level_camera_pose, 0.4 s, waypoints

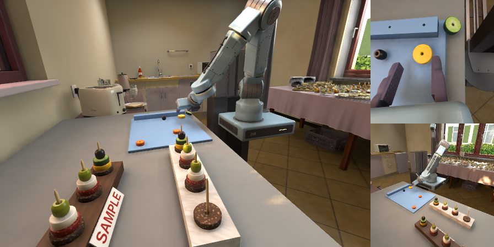R 6 208 841, -33 61 72, 91 0 42, 47. Camera 269, -1 32 95, 100 4 0
R502552460467561572591500542047

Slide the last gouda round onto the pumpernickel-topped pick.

R498560466469561573592500539047
